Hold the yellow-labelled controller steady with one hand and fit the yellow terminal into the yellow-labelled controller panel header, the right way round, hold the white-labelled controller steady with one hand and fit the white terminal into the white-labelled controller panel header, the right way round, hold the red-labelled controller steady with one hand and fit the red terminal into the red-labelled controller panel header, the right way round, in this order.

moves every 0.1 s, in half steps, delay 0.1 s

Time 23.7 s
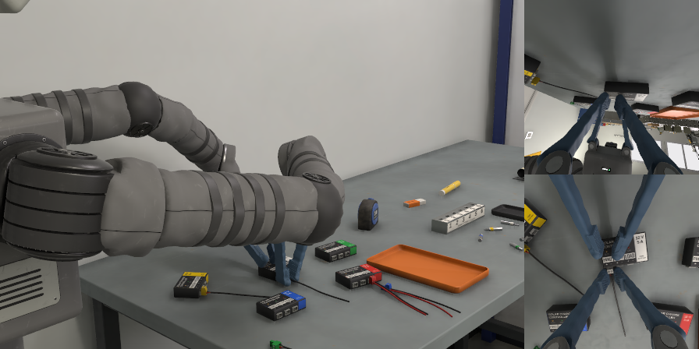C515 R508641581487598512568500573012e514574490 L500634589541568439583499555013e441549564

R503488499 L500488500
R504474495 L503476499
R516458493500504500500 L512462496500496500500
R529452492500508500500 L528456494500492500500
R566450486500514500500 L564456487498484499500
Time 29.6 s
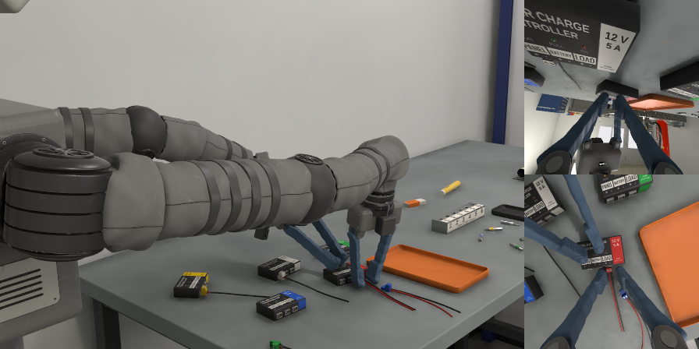C515 R546640576491599515586500551019e512568493 L535634584563562453561499580014e443559558

hold
hold
R497504501499500502500 L487538499
R495504502499500502481 L490536498
R495504502
hold
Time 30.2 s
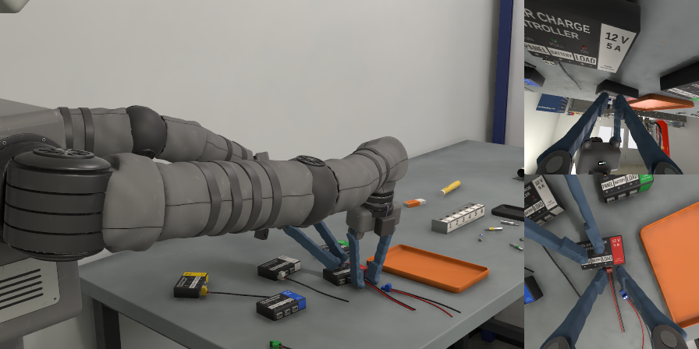C515 R546641576491598515586500550019e512569493 L535634584562562453561499580013e443559558

hold
hold
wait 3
R503502499 L488538504
R504502495 L485540509
R506502491 L485540511
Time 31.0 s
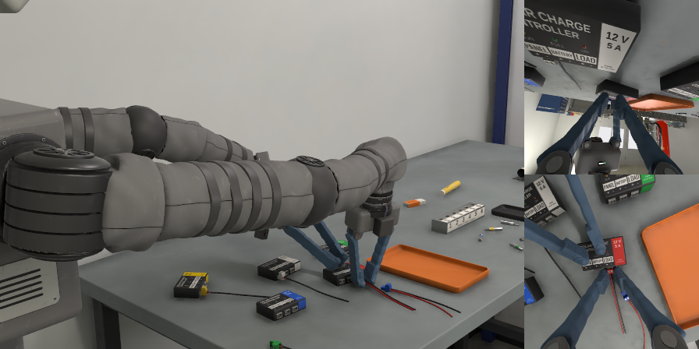C515 R545641576491598515586500550009e513569493 L535634584562563453561499579013e443559558

R509502489 L484540513
R511502483 L485540511
R514502482 L485540509
R516502483
hold
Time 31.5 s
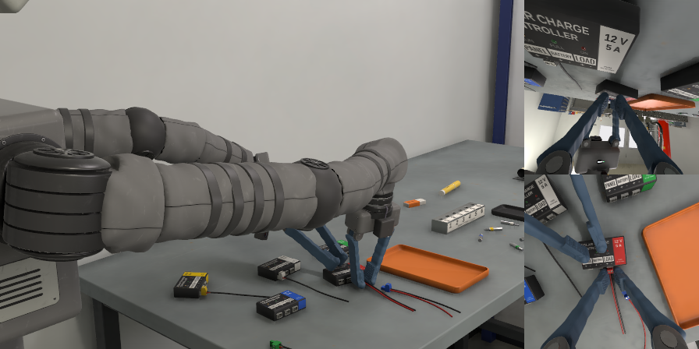C515 R545641575491598515586500551009e514569491 L534634584562562452561500579014e443560559

hold
hold
hold
hold
R501502503 L487540510
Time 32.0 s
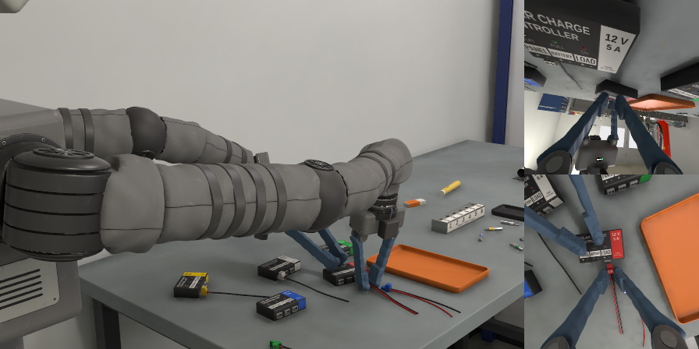C515 R547641573491598515586500550009e515569490 L534634584562562452561500579014e443560559

hold
R500504504
hold
hold
hold
R493500497500506500500 L489540506
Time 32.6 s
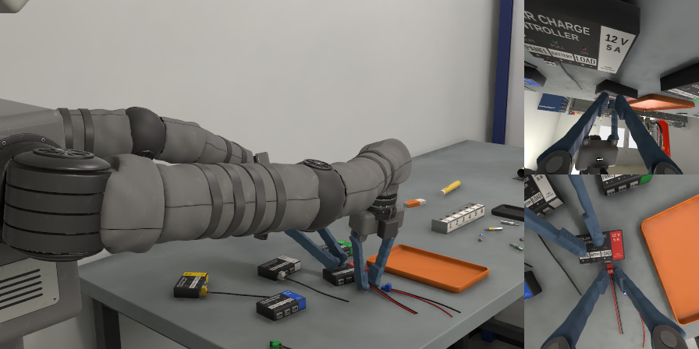C515 R547641573491598515586500550009e515569490 L534634584562562452561500579014e443560559

R482498491500508500500 L490538504
R470498483500508500500 L490538503
R463500479 L491538501
R462502478499502502500e525518454 L492538499
R464504481
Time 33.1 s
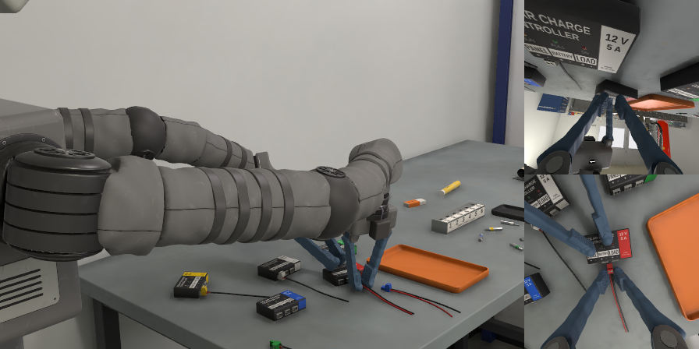C515 R543640571493599515588499547009e520571483 L534634584562562453561500579014e443559558

R476502490
R486502498
hold
R499502502
hold
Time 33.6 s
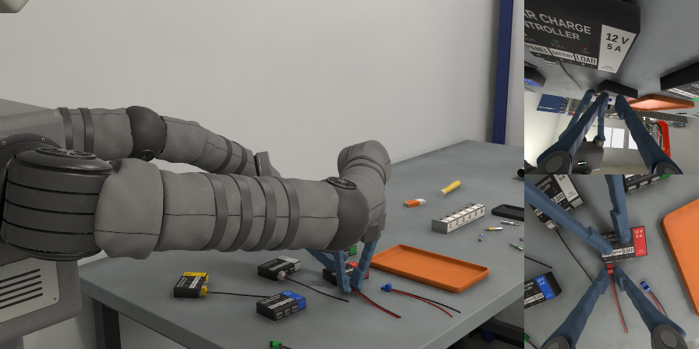C515 R538641569492598515588500547009e522573479 L534634584562563453561499579014e443559558

hold
hold
hold
R502502501
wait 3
R501502503
R500502506 L493538497
R496502509 L493538495
R495502511 L495538491
R493504512 L496536488e500506500
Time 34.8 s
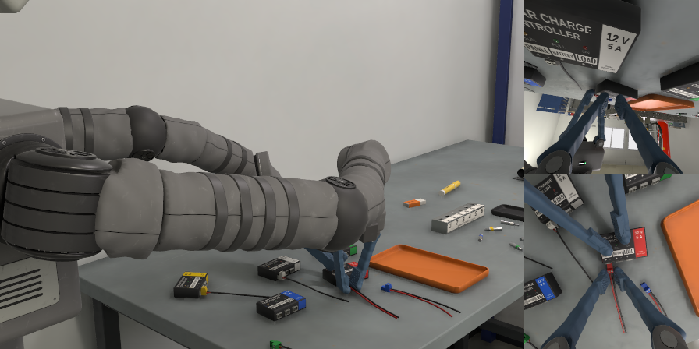C515 R537641569492599515588500547009e521573479 L534634584562563453561499579014e443559558

R491504516 L498536484e500504500
R488504519 L499536480e500504500
R485504520 L502536479
R485502520
hold
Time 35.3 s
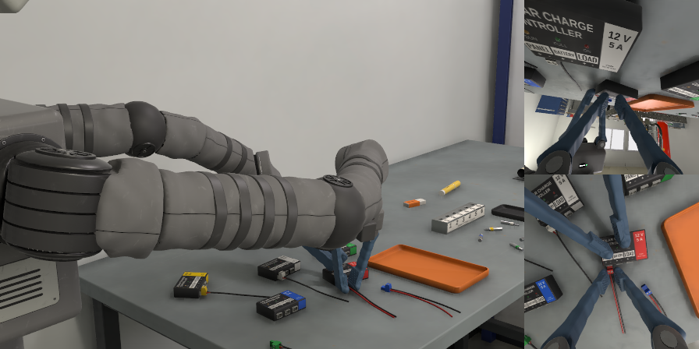C515 R537641570492599514589500546009e520573481 L534634584562564454561499580013e443557558

L502534479
R490502513
hold
hold
R496502505 L498536488
R503502499 L495538496
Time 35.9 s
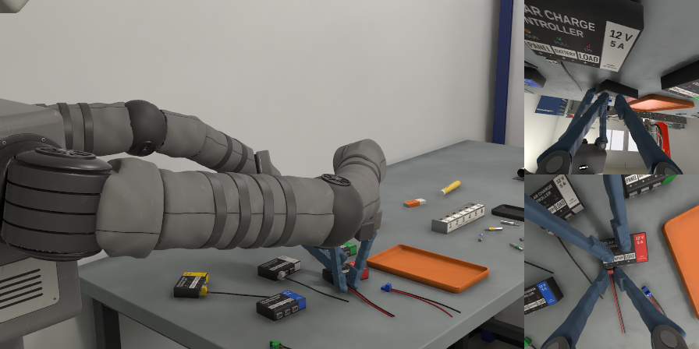C515 R536641571492599514589500546009e520572481 L534634584561564454561499580012e443556558

R503502497 L492538499
R504502495 L490538503e496532505
L490538504
hold
hold
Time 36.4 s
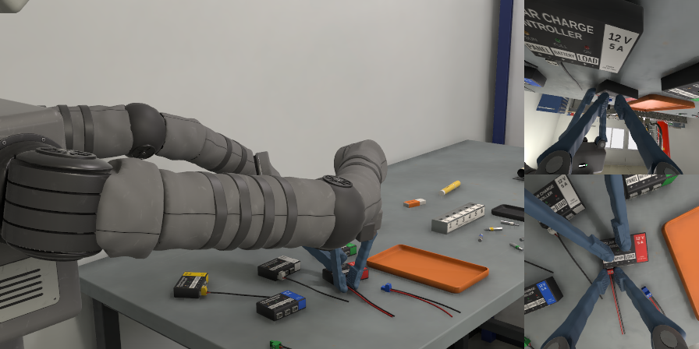C515 R536641571492598516588500547009e521573480 L534634584562563453561500579012e443558558

hold
hold
R504502495498500499510 L493526501
R503502497 L494514500
L496506498
R503500499 L500496500
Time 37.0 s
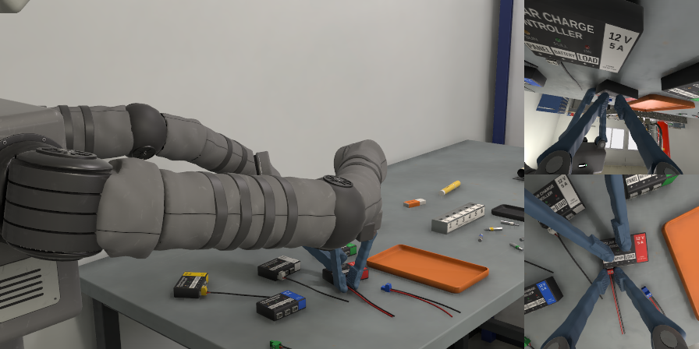C515 R536641571492598515588500547009e521573480 L534634584562563453561500579013e443558558

R503488499 L500486500e498484504
R500474500 L502476501e498474504
R500464500 L499464502e498466504
R502460496 L497460503e500464500
R500448489 L488450513
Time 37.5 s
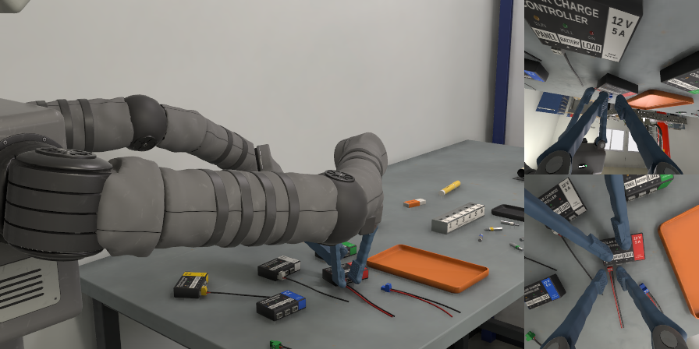C515 R537637571492599515588500547019e521571480 L534630584561564454561500579014e444554558

R500436478499500502511 L478440521500500500516
R500428468 L467436534
R500430459 L460442540
R499444461 L463456539
R498462467 L469472528
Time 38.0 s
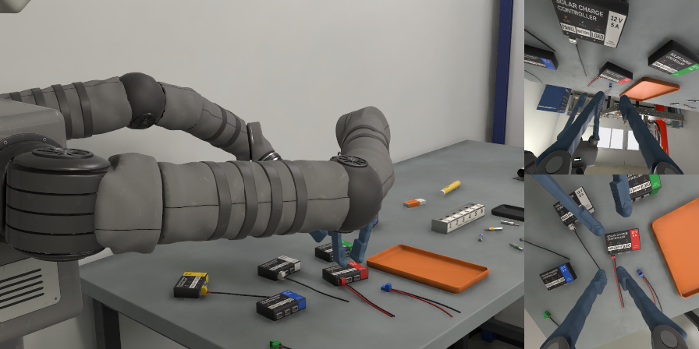C515 R537624565492599515588500547028e525564475 L529618590561564454560500580030e443544558

R499480480 L482486518
hold
L497498503
hold
hold
hold
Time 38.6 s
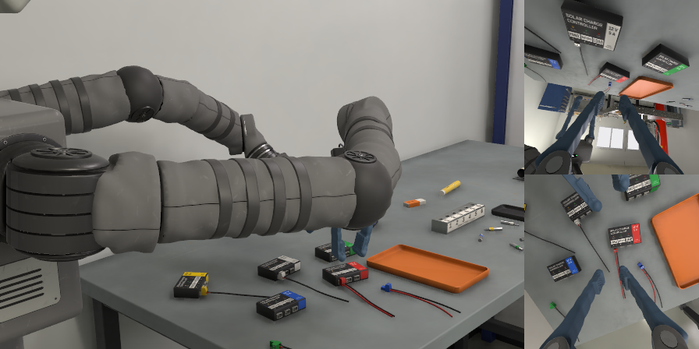C515 R537620562491599515588501547030e528562470 L526616593561564454561500580030e442541559

hold
hold
hold
R500498500
R498498499
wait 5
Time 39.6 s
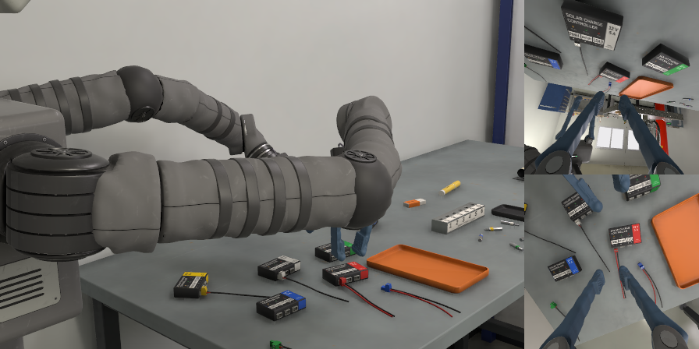C515 R536620562491599515588501547030e528562470 L526616593561564454561500580030e442541559

hold
hold
hold
hold
hold
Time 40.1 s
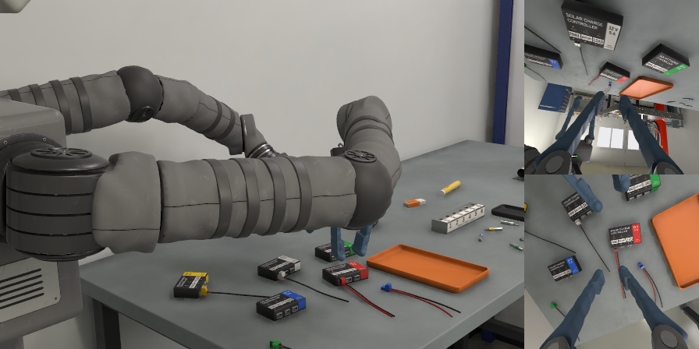C515 R536620562491599515588501547030e528562470 L526616593561564454561500580030e442541559

done
